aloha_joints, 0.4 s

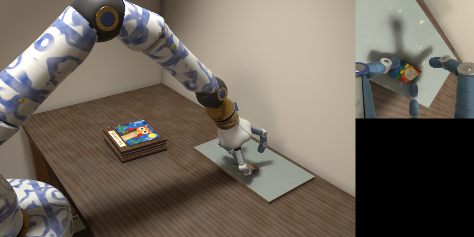R joints 2 45 -1 90 -14 15 83, 702 -57 39, 50 -11 -86, 21 -95 24, 63, tips 0 -39 140, 33 19 140, -37 19 142. Torso joints 533. Base. Camera 67 -632 596, 50 73 -46, 83 -56 1
[0.043, 0.777, -0.024, 1.576, -0.243, 0.263, 1.456, 0.45, 0.000, -0.039, 0.140, 0.033, 0.019, 0.140, -0.037, 0.019, 0.142, 0.533, 0.000, 0.000, 0.000]

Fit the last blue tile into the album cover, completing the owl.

[0.050, 0.757, -0.012, 1.575, -0.251, 0.284, 1.459, 0.43, 0.000, -0.039, 0.140, 0.033, 0.019, 0.140, -0.033, 0.019, 0.140, 0.533, 0.000, 0.000, 0.000]
